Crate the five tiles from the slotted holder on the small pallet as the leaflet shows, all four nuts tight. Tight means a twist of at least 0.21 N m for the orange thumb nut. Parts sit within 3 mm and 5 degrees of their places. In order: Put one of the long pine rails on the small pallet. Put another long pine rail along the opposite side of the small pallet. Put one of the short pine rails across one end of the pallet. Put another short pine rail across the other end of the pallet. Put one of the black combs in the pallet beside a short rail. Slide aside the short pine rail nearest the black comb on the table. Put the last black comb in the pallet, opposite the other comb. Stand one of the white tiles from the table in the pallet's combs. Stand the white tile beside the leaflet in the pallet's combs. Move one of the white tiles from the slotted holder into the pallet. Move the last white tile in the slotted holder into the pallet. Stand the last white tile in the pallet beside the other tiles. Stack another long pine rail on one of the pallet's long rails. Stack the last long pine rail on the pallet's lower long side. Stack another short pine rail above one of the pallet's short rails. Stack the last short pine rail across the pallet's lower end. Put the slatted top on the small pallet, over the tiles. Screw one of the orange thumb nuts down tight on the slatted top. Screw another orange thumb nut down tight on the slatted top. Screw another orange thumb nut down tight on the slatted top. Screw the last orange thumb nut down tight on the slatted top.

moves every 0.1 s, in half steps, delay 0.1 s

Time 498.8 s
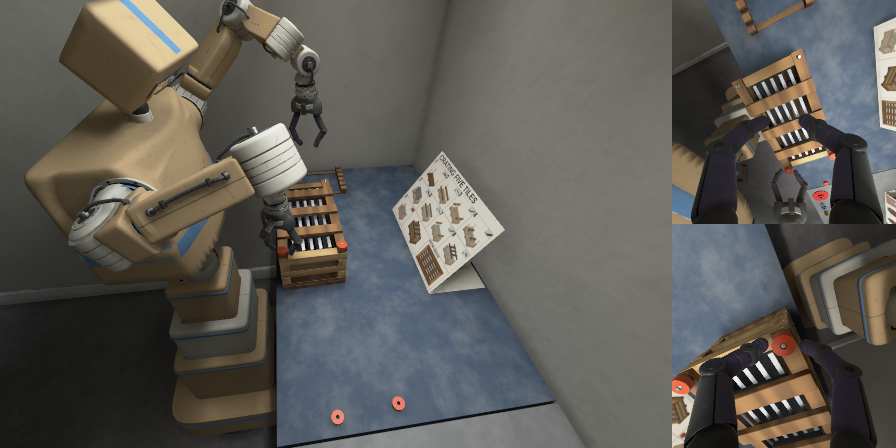C542 R467657400500600500400500509036t500474646i500526647e476558354 L482614476500600500598500479034t500526646i500475646e436536506

R498498500500374500500
R498496498500378500500
R498498498500374500500
R498498498500374500500e490484507
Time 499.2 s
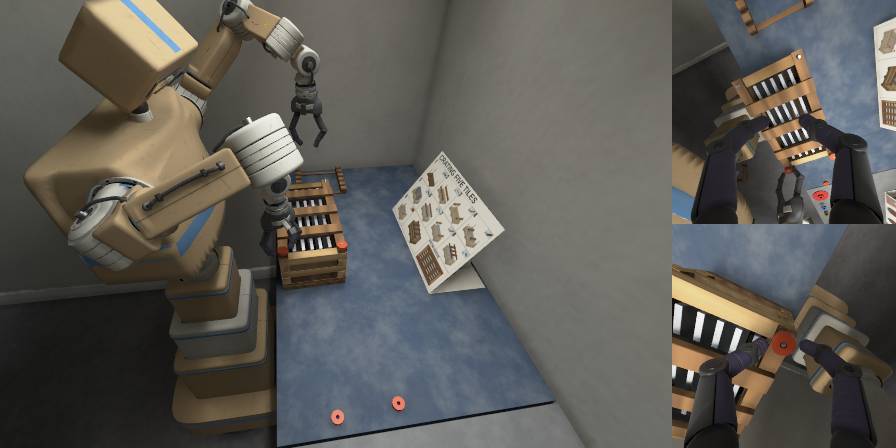C542 R467657400500600499430499429036t500474646i500526647e474555356 L482614476500600500598500479034t500526646i500475646e436536507

R498498498502376500500
R498498498500374500500
R498496498500376500500e490486507
R498498498500376500500
